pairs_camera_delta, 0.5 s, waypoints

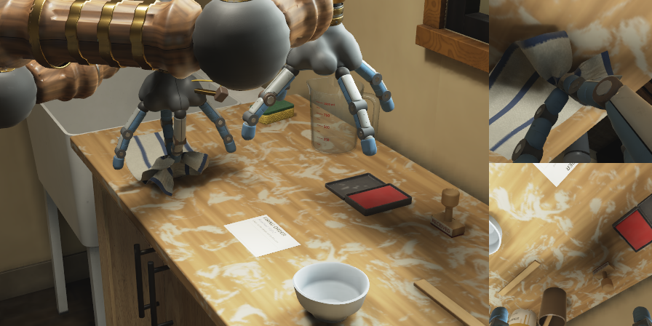R 128 -62 1373, 1 91 42, 89 -20 42, 195, tips 0 -136 159, 138 0 162, 0 138 162, -138 0 162. L -140 -17 1640, 1 91 41, 33 39 -86, 0, tips 0 3 178, 117 0 176, 0 -17 177, -115 0 177. Camera 1635, -1 -91 -42

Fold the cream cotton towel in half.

R: position x=+0 y=+0 z=+0 thumb thumb_x=+0 thumb_y=+0 thumb_z=+0 index index_x=+0 index_y=+0 index_z=+0 middle middle_x=+0 middle_y=+1 middle_z=+0 ring ring_x=+0 ring_y=+0 ring_z=+0 | L: position x=-11 y=-32 z=+16 rotation rx=-7.1 ry=+0.6 rz=-2.4 grip=-1 thumb thumb_x=+0 thumb_y=-13 thumb_z=-9 index index_x=-1 index_y=+0 index_z=+0 middle middle_x=+0 middle_y=+17 middle_z=-10 ring ring_x=-1 ring_y=+0 ring_z=+0
